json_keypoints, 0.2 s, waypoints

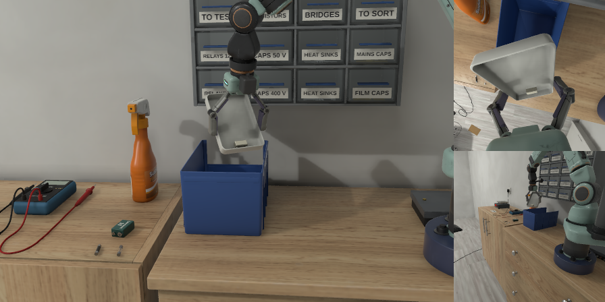R 231 -335 201, -7 -23 -97, -95 31 0, 79. Camera 783 348 403, -59 -76 -27, -79 62 -2
{"arm": {"points": [239.7, -307.2, 317.0, 278.4, -349.8, 200.6, 183.8, -319.4, 200.4]}}

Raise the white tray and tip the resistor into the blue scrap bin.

{"arm": {"points": [246.9, -312.7, 301.7, 271.8, -370.7, 189.2, 186.0, -330.8, 189.5]}}
